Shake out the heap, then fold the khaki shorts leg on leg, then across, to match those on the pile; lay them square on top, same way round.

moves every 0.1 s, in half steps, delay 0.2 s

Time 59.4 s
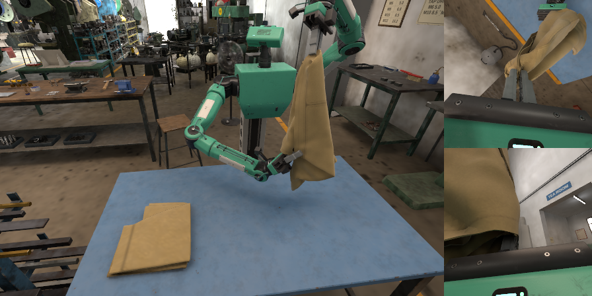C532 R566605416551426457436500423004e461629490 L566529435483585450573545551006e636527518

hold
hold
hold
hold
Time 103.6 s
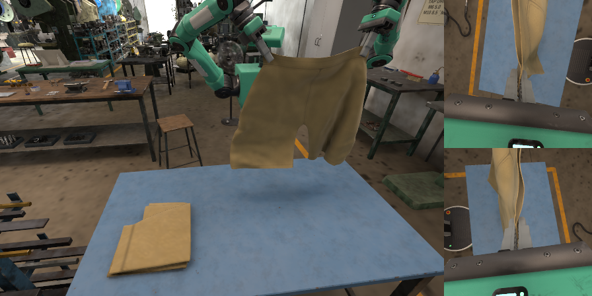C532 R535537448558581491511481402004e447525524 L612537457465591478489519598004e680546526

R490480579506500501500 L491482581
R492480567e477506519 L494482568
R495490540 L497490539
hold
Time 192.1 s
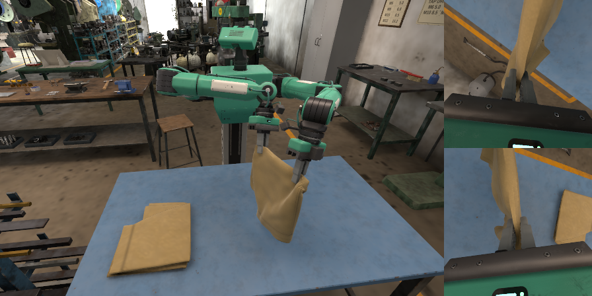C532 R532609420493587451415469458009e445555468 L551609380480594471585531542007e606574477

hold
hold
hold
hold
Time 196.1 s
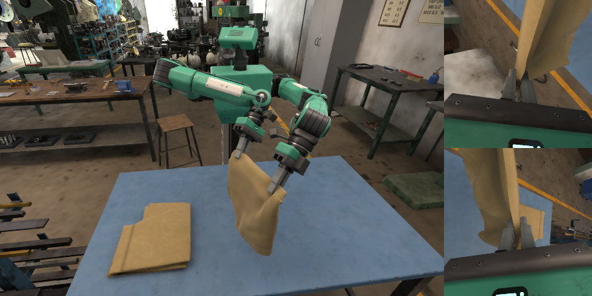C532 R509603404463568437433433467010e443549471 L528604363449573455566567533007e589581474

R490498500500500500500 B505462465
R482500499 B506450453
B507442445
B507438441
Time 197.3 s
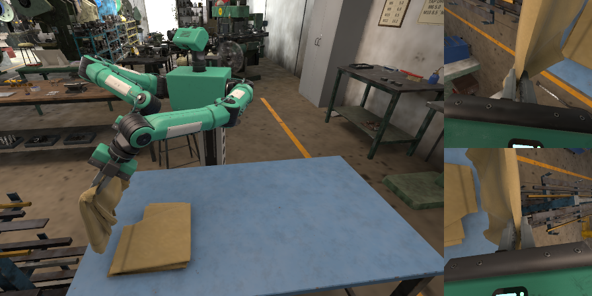C532 R396604413444568453426434492009e358548498 L400604369437574475574566508007e497581451

hold
hold
hold
hold
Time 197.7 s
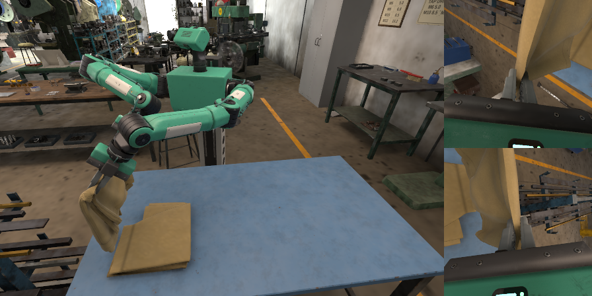C532 R398603412444568453426433492009e359549498 L402604368436573475574567509007e497581451

hold
hold
hold
hold
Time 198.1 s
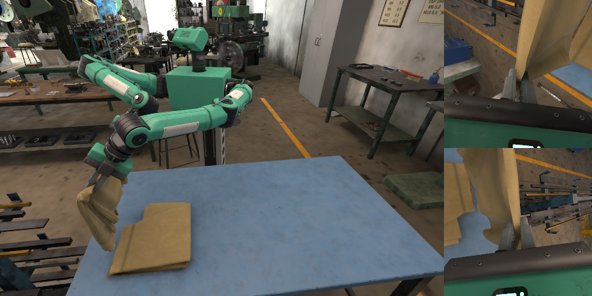C532 R397603413444568453426433492009e358549498 L401604368436573475574567509007e497581451

hold
L503498506
hold
hold
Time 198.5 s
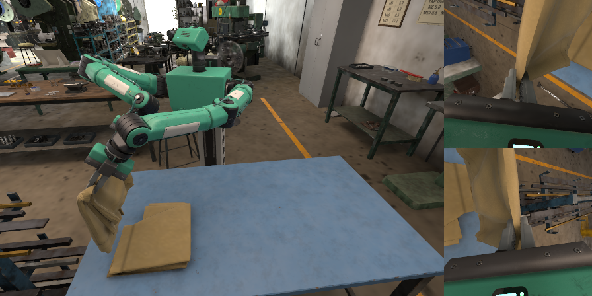C532 R397603412444568453426433492009e358549498 L401604368436573475574567509007e497581451

hold
hold
hold
hold
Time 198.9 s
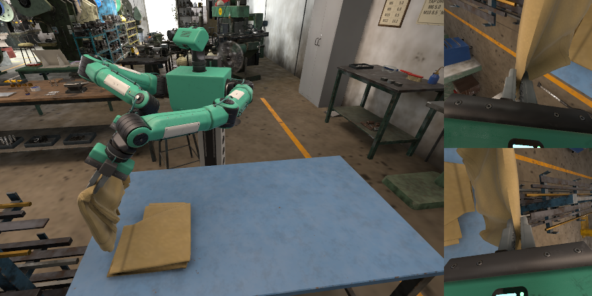C532 R397603413444568453426433492009e358549498 L401604368436573475574567509007e498581451

hold
hold
hold
hold
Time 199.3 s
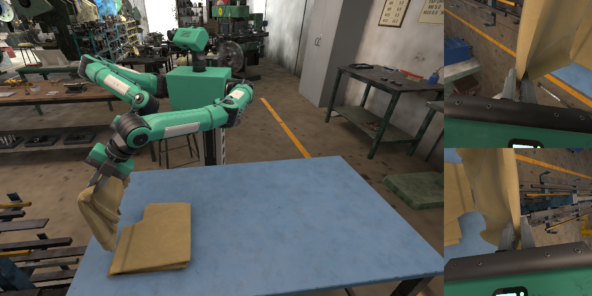C532 R397603413444568453426433492009e358549498 L401604368436573475574567509007e498581451

hold
hold
hold
hold
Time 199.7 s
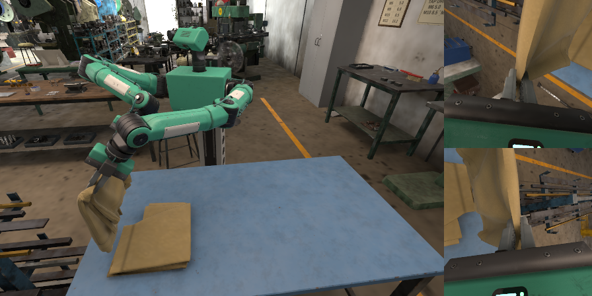C532 R397603413444568453426433492009e358549498 L401604368436573475574567509007e498581451

hold
hold
hold
hold
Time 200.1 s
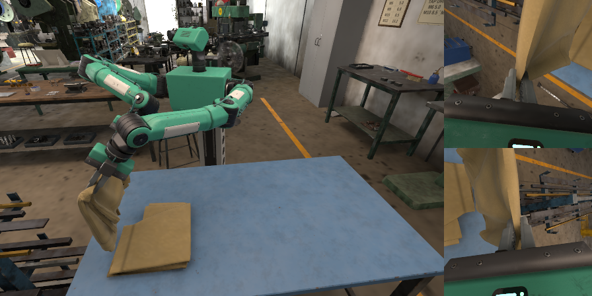C532 R397603413444568453426433492009e358549498 L401604368436573475574567509007e498581451

hold
hold
hold
hold
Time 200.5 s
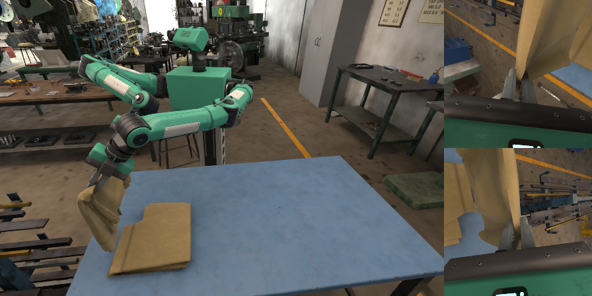C532 R397603413444568453426433492009e358549498 L401604368436573475574567509007e498581451

hold
hold
hold
hold
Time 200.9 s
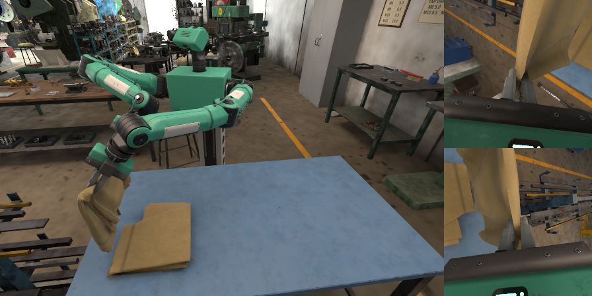C532 R397603413444568453426433492009e358549498 L401604368436573475574567509007e498581451

hold
hold
hold
hold
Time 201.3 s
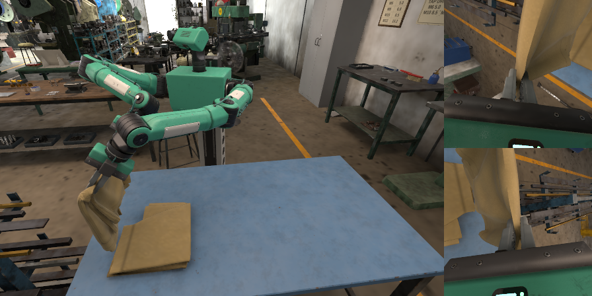C532 R397603413444568453426433492009e358549498 L401604368436573475574567509007e498581451

hold
hold
hold
hold
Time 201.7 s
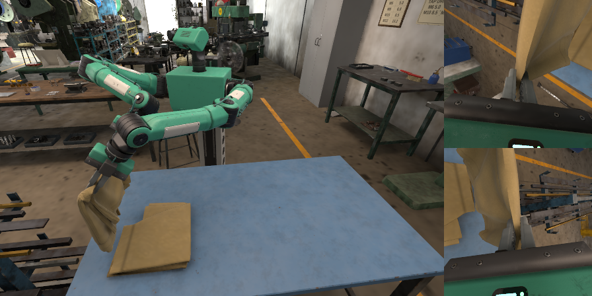C532 R397603413444568453426433492009e358549498 L401604368436573475574567509007e498581451

hold
hold
hold
hold
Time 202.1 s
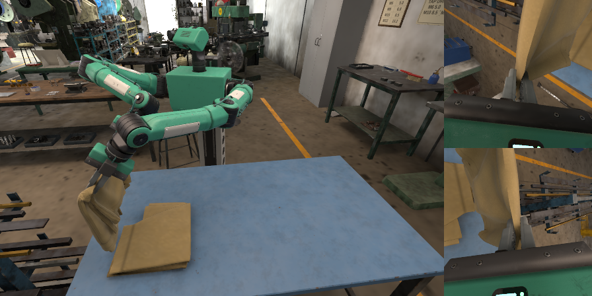C532 R397603413444568453426433492009e358549498 L401604368436573475574567509007e498581451

hold
hold
hold
hold
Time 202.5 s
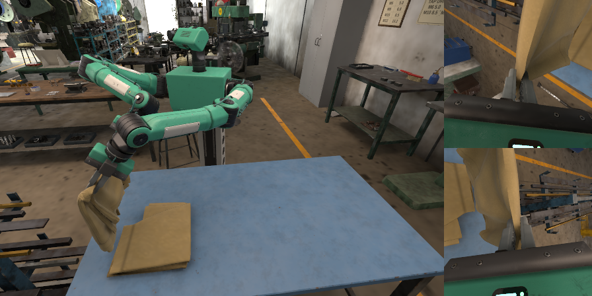C532 R397603413444568453426433492009e358549498 L401604368436573475574567509007e498581451

hold
hold
hold
hold
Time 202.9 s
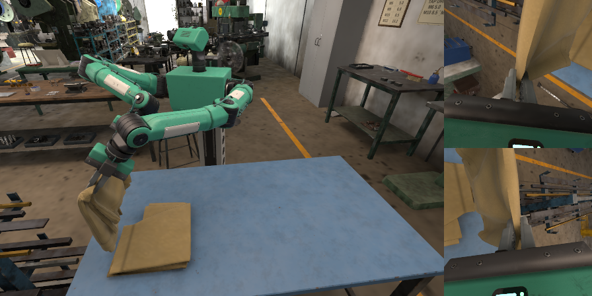C532 R397603413444568453426433492009e358549498 L401604368436573475574567509007e498581451

hold
B500499500
B503492500
B508478500
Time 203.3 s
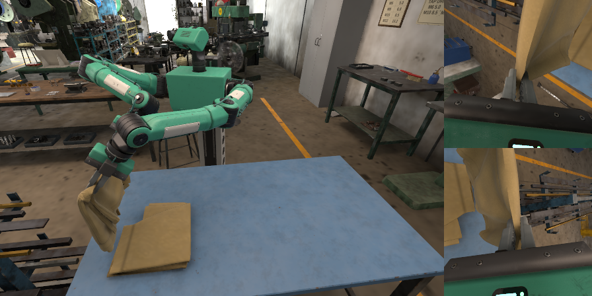C532 R397603413444568453426433492009e358549498 L401604368436573475574567509007e497581451

B513464500
B515457500
B515458500
B511469500
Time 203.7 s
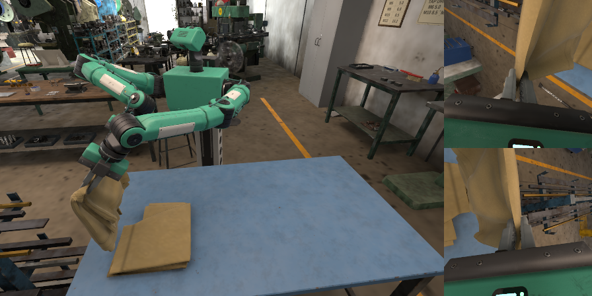C532 R387603411444568453426433492009e345549497 L392604367436573475573567509007e483581450

B506484500
hold
hold
hold
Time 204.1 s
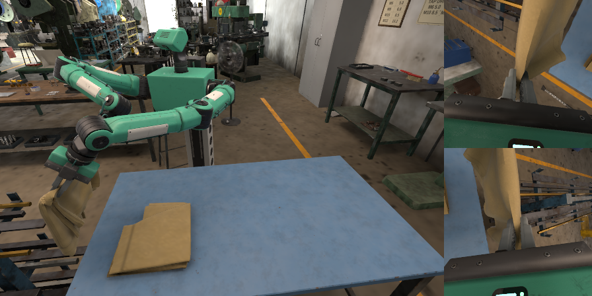C532 R373604410444568453426434492009e336548495 L378604366437573475574567509007e476581448

hold
hold
hold
R505496503
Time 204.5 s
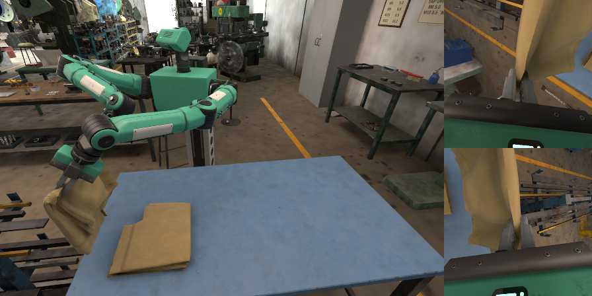C532 R375603410444568453426433492009e336549496 L379604366436573475574567508007e475581449

hold
hold
hold
hold
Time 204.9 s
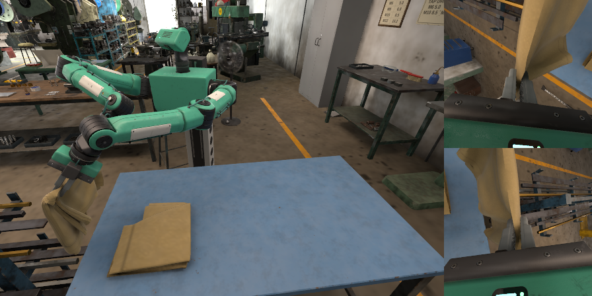C532 R375603410444568453426433492009e336549496 L379604366436573475574567509007e475581449

R494500501499500504500 L494500503499500504500
R488502500499500508500 L488502502498500509500
R480506500498500513500 L480508500498500513500
R473512499497500515500 L473512499497500515500
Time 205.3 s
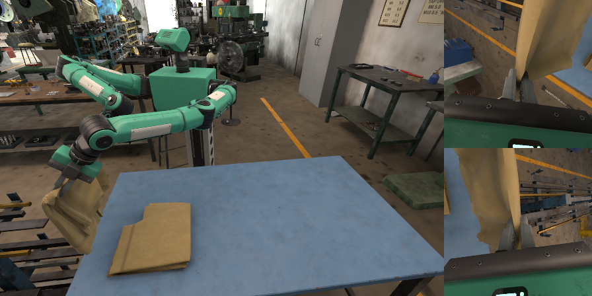C532 R374604410443567453427432492009e336549495 L378604366435572475573568508007e475582449

R473518499497500517500 L473518499497500517500
R475522498497500519500 L476520500497500519500
R482524499497500519500 L482524501497500519500
R486528501497500517500 L486526501497500517500
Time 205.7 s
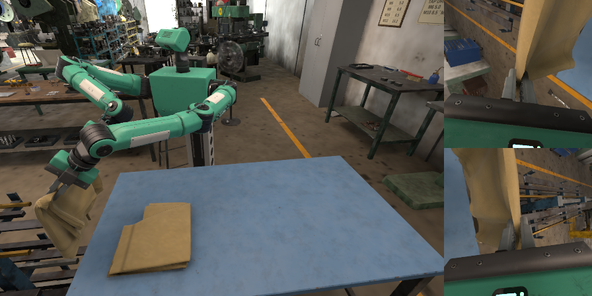C532 R369607409436560452435424493009e336550495 L373608365428565474565575508007e474588449

R488534502499500514500 L490534500497500515500
R490542502498500511500e513520483 L488542502496500513500
R492546501499502508500 L494546503498500511500
R496546503499502508500 L499544504499500508500
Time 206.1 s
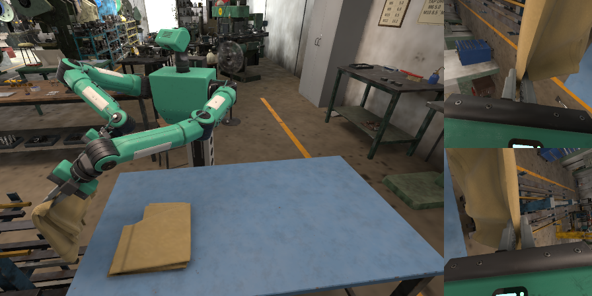C532 R365614408430552451444418494010e338553492 L369615364421556473556582506007e475596448

R507544505499500506500 L509544504499500506500
R517542505 L518542507
R528540507500500502500 L528540507498500502500
R532538506e532526476 L532538508
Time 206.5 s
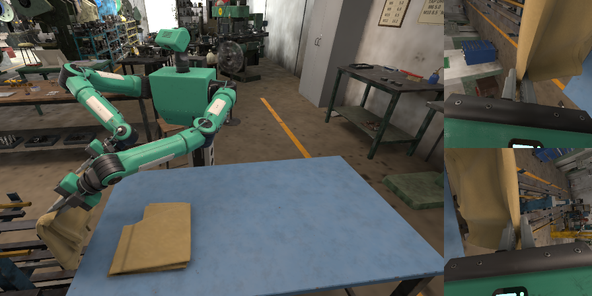C532 R365624408427548451448415495009e341558489 L369625364419552473552585506007e478604448

R536540506500500502500 L536538508
R534536506 L536536506
R534536508 L534534508
R534534508 L536536508
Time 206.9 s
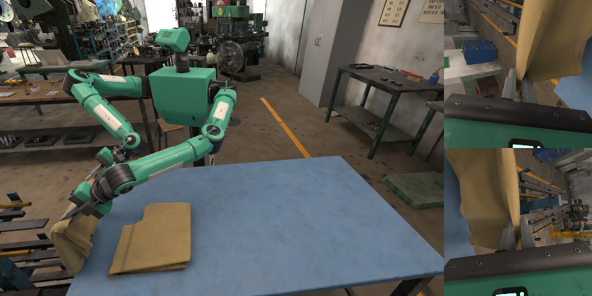C532 R371633409427547451448414494009e346563484 L375634365418551473552585506007e487610447

R538534507500500498500 L538532507
R540532507 L540532507500500498500
R540530507500500498500e534524484 L540528507
R540528509 L540528509
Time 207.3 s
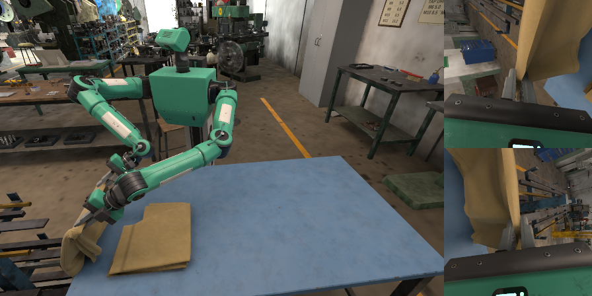C532 R379641410427548451448415494009e352569481 L383641366419551473552585506007e495615447

R542526508500500498500 L542528508
R544526508 L544524508500500498500
R544522506500500498500 L544522508
R544522508 L544522508502500498500
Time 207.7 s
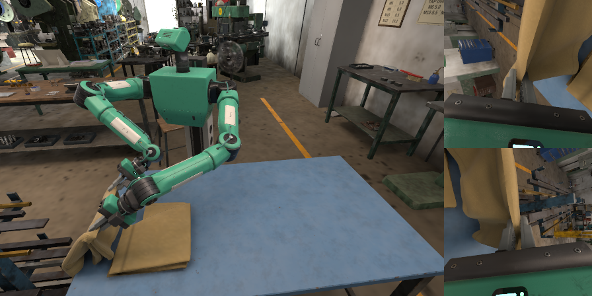C532 R387647411428549451447416494009e359574478 L391648367419552473553585506007e504619448

R544520508500500498500 L546520508
R544518508e539520491 L544518508
R544518508e539518493 L546518508500500498500
R546516508500500498500e539520493 L546516508
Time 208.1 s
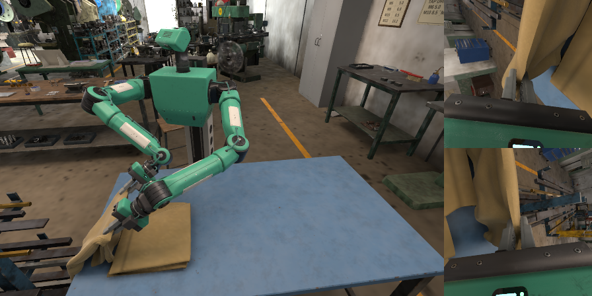C532 R397652412428550451446416494009e366578476 L401653368420554473554584506007e512621449

R542514508 L540512509
R536512508 L536510508
R530508507 L528508507
R519504505 L521504504
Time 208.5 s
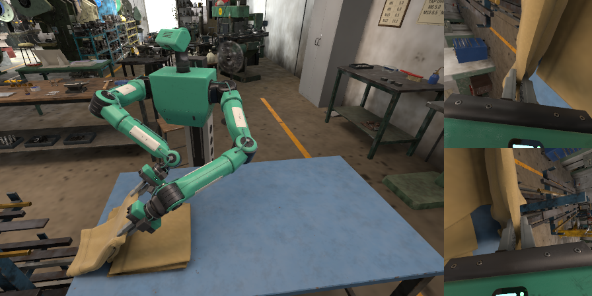C532 R406656413429550451445417494009e373582474 L410656369420554473555583506007e520623451

R511500504 L511500504500500498500
hold
R499498504
hold
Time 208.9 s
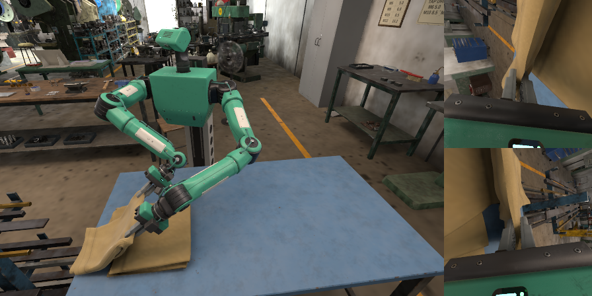C532 R410657413429550451445417494009e376583474 L414658369421555473555583506007e523624451

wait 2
R496496503 L496496503
hold
R497496505
hold
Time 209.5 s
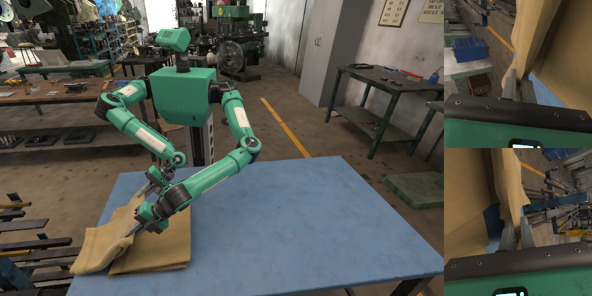C532 R409657413429550451445417494009e375583474 L414658369421555473556583506007e522624451

hold
hold
R505500503 L505498503
R513504504 L513502504
R521508506 L521506506
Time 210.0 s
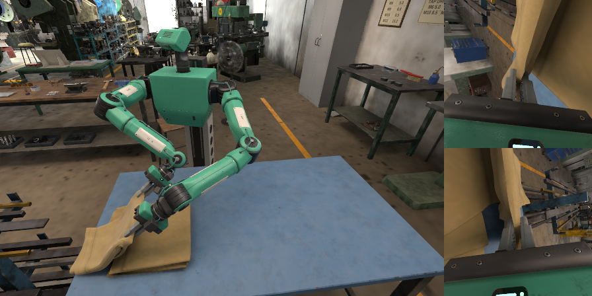C532 R409657413429550451445417494009e376583474 L414658369421555473556583506007e523624451

R528510507 L530510507
R532510506 L532512506
R532512506e531512500 L532512506
R532512506 L530510507
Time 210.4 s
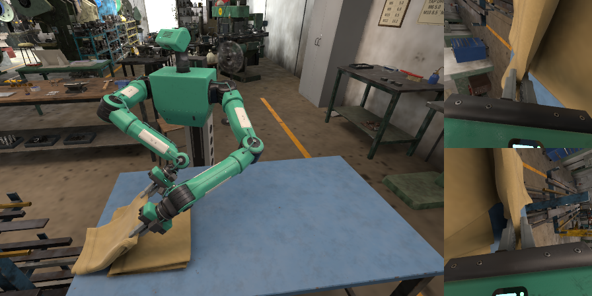C532 R414659414429550451445417494009e380586474 L419660370421555473556583506007e527625453

R532512506 L532510506
R530512507 L530512507
R530510507 L529512505
R530512507 L530512507500500502500
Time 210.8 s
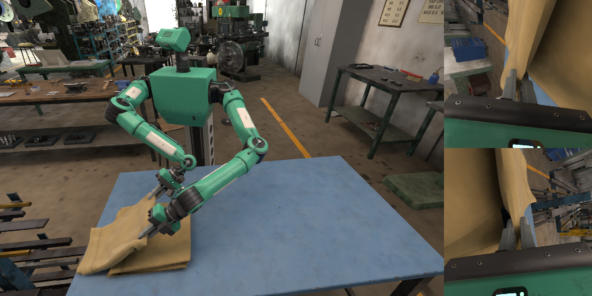C532 R421662415428550452445417494009e387589474 L425663371421555473555583506007e532627455

R530512507 L530510507
R528510507500498502500 L527510505498500502500
R523508506 L521508506
R517506505 L519508505
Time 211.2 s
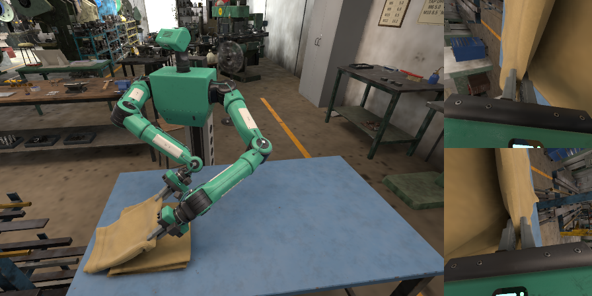C532 R428665415429550451445417494009e392593474 L432666371420554473555584507007e536629458

R511504504498500500500 L513502504
R505502503 L507500503
R501500504
hold
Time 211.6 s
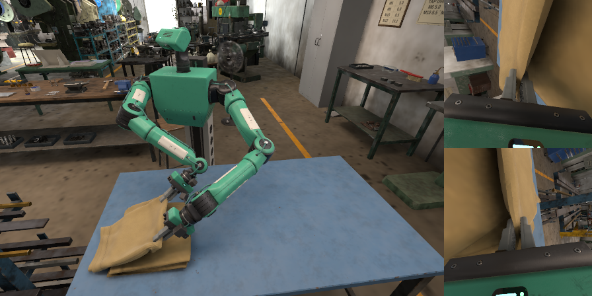C532 R431667416428549451446416494009e395595475 L435668372420554473554584506007e538630459

hold
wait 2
B498507500
B493520500
R505496503 B487535500
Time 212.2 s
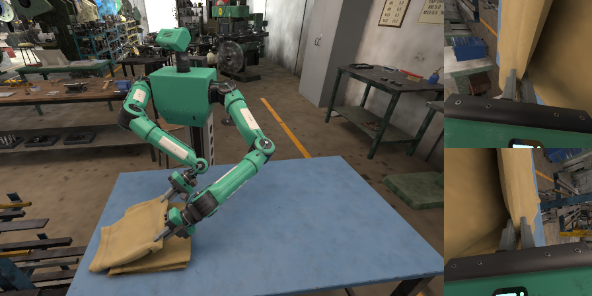C532 R431667416428549451446416494009e396595475 L436668372420554473554584506007e539630459

B484542500
B485541500
B489531500
B495515500
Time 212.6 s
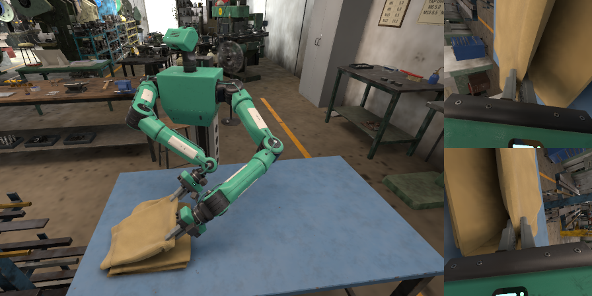C532 R447667418428549451446416494009e413595477 L451668374420554473554584506007e556630461

hold
hold
hold
hold
